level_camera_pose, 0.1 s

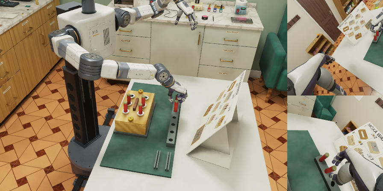R 182 848 1144, 0 100 0, 95 0 32, 29, tips 15 25 124, 23 69 125, 6 69 126, -10 40 66, -22 39 59. L 254 617 1590, 0 100 0, -78 0 62, 96, tips 15 12 123, 21 -106 124, 4 -106 125, -13 -107 122, -28 -104 102. Base. Camera 1810, 1 58 81, 100 -2 0
R545712536500600500595500532029t500500500i500500500m500500500r500500500l500500500 L564654647500600500422500562096t500500500i500500500m500500500r500500500l500500500 B500500500

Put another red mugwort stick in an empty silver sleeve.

R545713536500600500595500532029m500501500
